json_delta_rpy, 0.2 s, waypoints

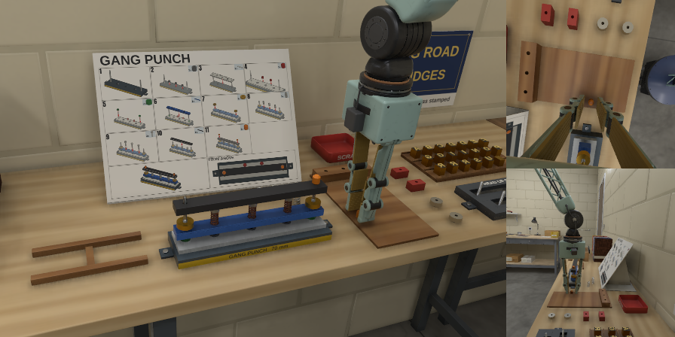R 796 140 35, 0 0 -100, -100 -1 0, 32. Camera 142 645 533, 81 -33 -48, -35 -94 6

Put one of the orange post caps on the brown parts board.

{"arm": {"position": {"x": -0.3, "y": 3.6, "z": 42.0}, "rotation": {"roll": -0.1, "pitch": -0.2, "yaw": 0.0}}}
